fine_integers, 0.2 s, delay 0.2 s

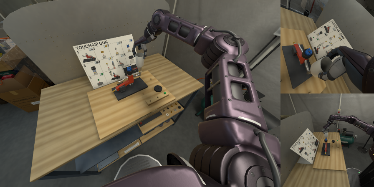R 616 -183 1101, 1 -1 -100, 73 69 0, 45, tips 13 10 105, 20 68 105, 5 69 105, -9 36 47, -18 35 42. Base. Camera 124 -26 1381, 61 -20 -77, -31 -95 0
61616,-18349,110052,12402,28728,-132,4545,1310,1037,10471,1975,6831,10521,506,6854,10535,-887,3567,4683,-1842,3540,4242,0,0,0

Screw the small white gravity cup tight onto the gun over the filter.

61634,-18375,109024,12408,28720,-136,3098,1337,2452,10324,1905,6172,10460,497,6156,10336,-906,3584,4666,-1805,3541,4232,17,-6,-3
